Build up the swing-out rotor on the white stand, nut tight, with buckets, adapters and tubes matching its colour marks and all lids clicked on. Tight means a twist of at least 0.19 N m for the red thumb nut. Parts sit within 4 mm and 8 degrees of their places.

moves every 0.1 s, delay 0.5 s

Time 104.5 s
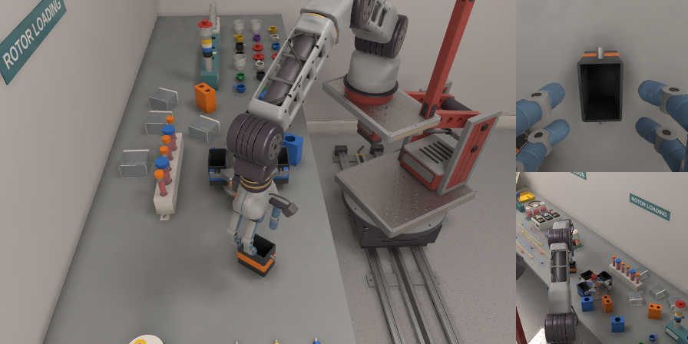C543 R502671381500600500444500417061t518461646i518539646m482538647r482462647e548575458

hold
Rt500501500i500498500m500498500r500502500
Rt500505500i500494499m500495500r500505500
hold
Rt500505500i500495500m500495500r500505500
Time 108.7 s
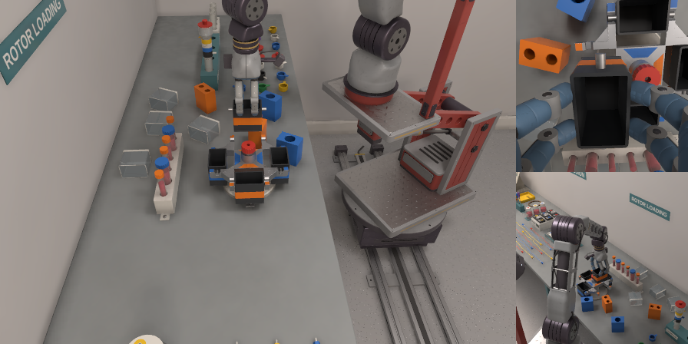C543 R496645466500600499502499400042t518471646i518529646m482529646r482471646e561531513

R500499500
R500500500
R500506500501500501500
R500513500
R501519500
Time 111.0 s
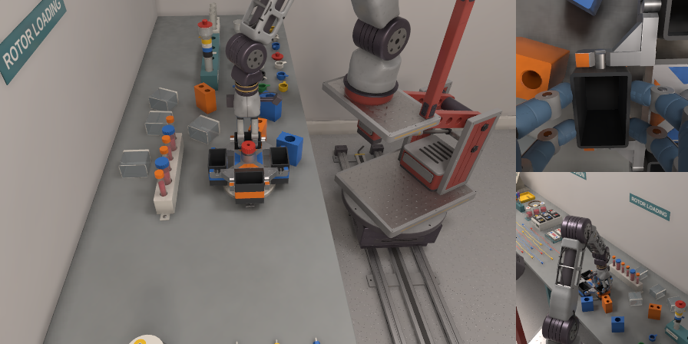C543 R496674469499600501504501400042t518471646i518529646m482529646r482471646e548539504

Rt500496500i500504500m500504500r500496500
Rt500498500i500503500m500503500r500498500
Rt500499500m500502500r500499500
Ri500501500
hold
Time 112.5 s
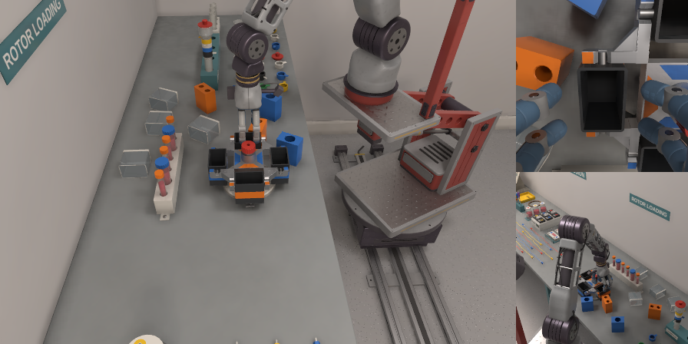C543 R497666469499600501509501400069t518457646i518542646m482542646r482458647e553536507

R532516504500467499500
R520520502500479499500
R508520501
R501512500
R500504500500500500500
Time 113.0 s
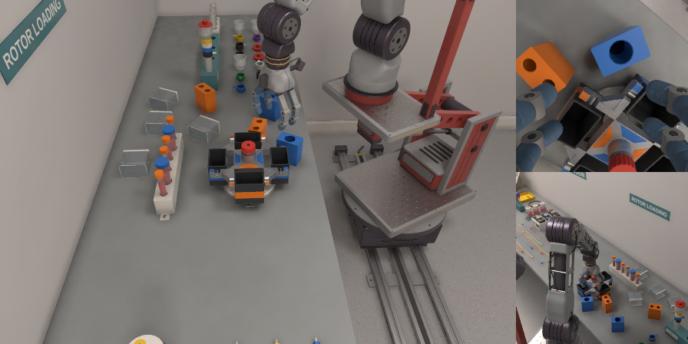C543 R517657471499600500569501428074t518455646i518545646m482545646r482455647e570528515

hold
hold
hold
R499506500
R499514500t500502500i500498500m500498500r500502500
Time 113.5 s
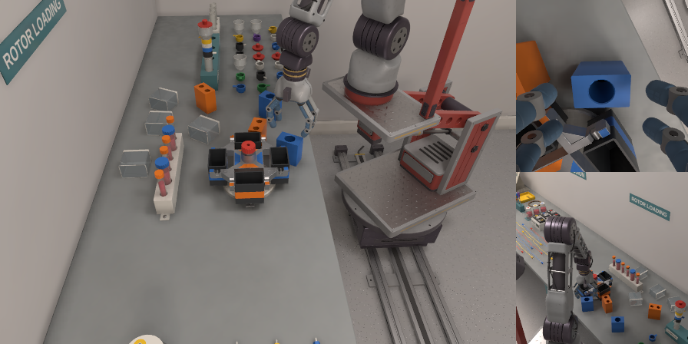C543 R526666472500600500589500454074t518455646i518545646m482545646r482455646e570528513

R500520500t500504500i500495500m500495500r500505500
R500522501t500509499i500487499m500487499r500513499
R500520500t500501500i500499500m500500501r500501500
R500515500i500503500m500504500r500496500
R500509500i500507501
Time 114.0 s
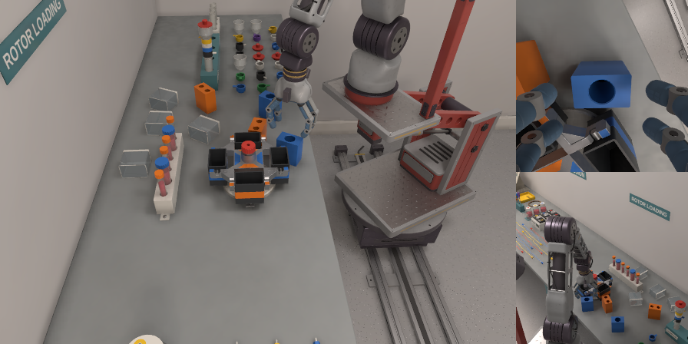C543 R526667472500600500589501454074t518455646i518545646m482545646r482455646e569529512

Rt500505500i500500501m500499500r500500501
Rt500505500i500499500m500499500r500501500
Rt500505500i500499500r500501500
Ri500495500m500495500r500505500
Rt500509498i500485498m500485498r500514498
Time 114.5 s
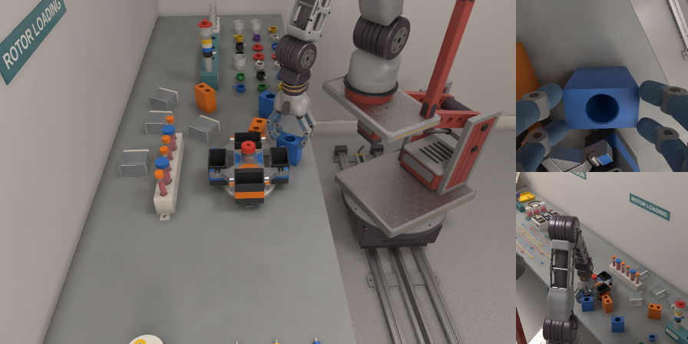C543 R526676472500600500589500454066t518459646i518541646m482541647r482459646e562532506

Rt500515497i500476496m500476496r500522496
Rt500517496i500475495m500475495r500523495
Rt500517497
hold
Rr500522496
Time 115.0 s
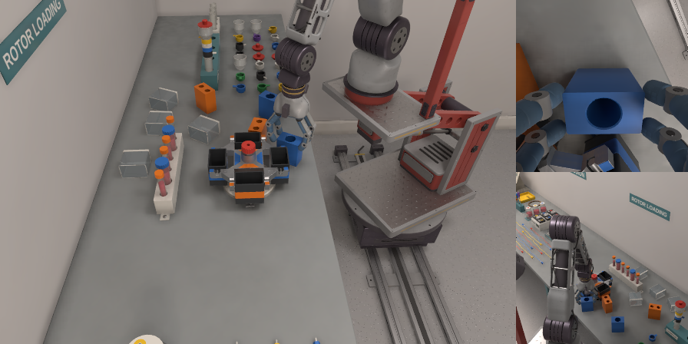C543 R526678473500600500589500454064t518462647i518542647m482542646r482459647e562533505

hold
R500495500
R500486500
R500474500
R500463500
R499456498500503500500
R498454494500508500500
R495459486500518500500
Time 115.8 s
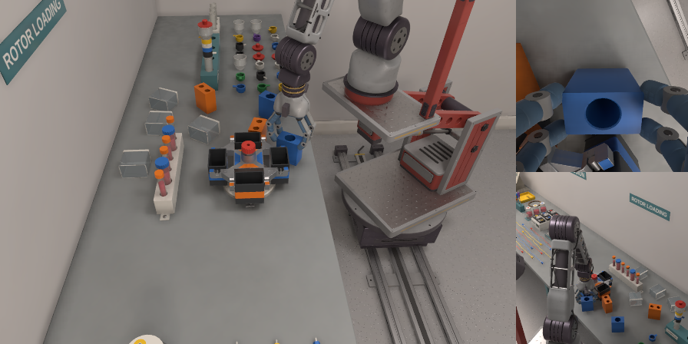C543 R526676473500600500589500454061t518462646i518540646m482539646r482462646e562533506

R491466477500530500500
R489477470500538500500
R489487468500542500500
R488496469500542500500
R489500470499540500500
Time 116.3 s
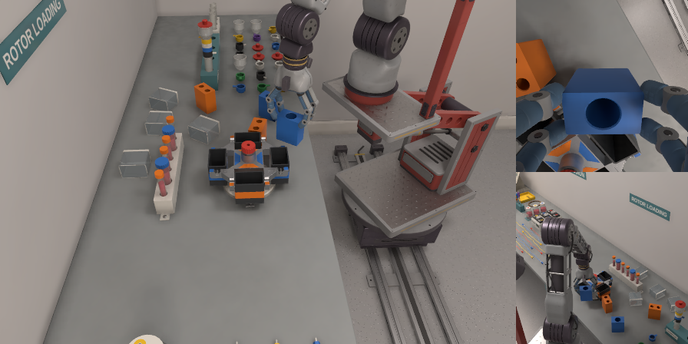C543 R525655471499600500584501447061t518462646i518540646m482539646r482462646e574526517

R491506476499531500500
R495513487500518500500
R498513495500508500500
R500506499
R500501500
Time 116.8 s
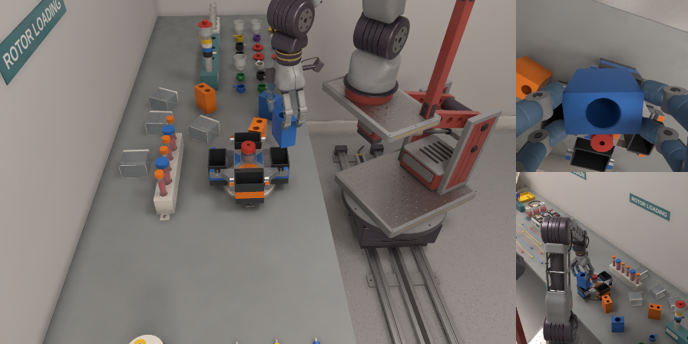C543 R519646455499600501528501404061t518462646i518540646m482539646r482462646e573528512

hold
hold
R500506500
R500513500499499499500
R499519500
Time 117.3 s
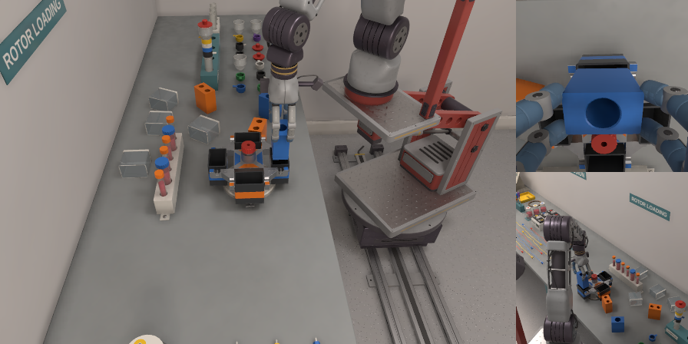C543 R518651450499600501504501400061t518462646i518540646m482539646r482462646e568530506

R500522500
R500525500
R500524500
R499522500
R500518500
R500513500
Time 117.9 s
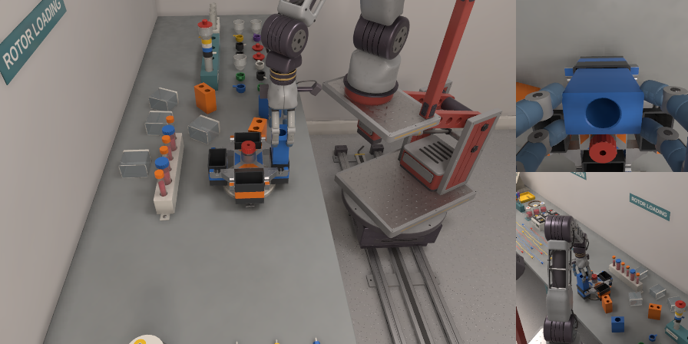C543 R517656450500600500505500400061t518462646i518540646m482539646r482462646e566532504

R500508500
R500504500
hold
hold
R500500500t500513498i500482497m500482497r500517497
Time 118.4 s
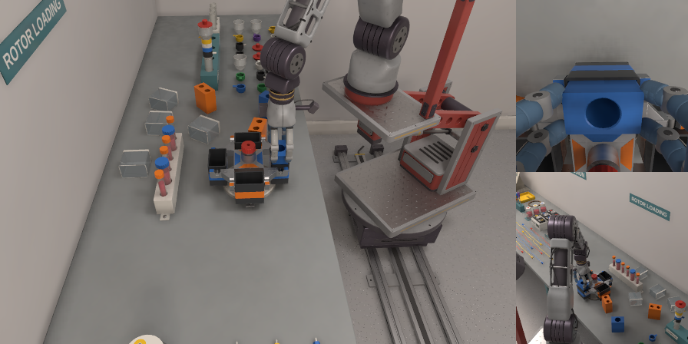C543 R517668449500600500505500400061t518462646i518540646m482539646r482462646e561536498

Rt500504500i500494500m500494500r500506500
Rt500499500i500501500m500501500r500499500
hold
Rt500499500
Ri500501500m500501500r500499500
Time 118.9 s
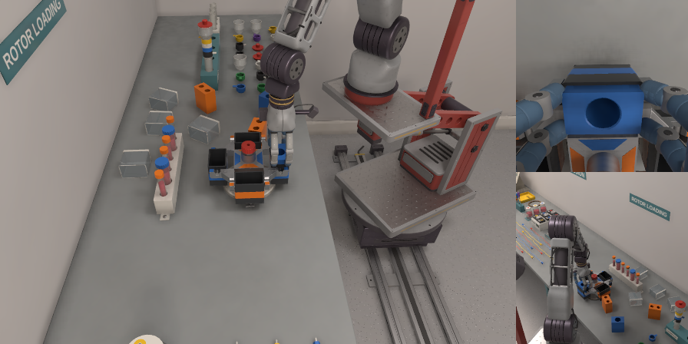C543 R517671449500600500505500400061t518462646i518540646m482539646r482462646e560537497

Rt500497500i500502500m500502500r500497500
Rt500494500i500506500m500506500r500494500
Rt500495500i500504500m500504500r500495500
Ri500502500m500502500r500497500
R500498500t500502500i500498500m500498500r500502500
R500490501t500505500i500494500m500494500r500505500
R499482503500503500500t500505500i500491500m500495500r500505500
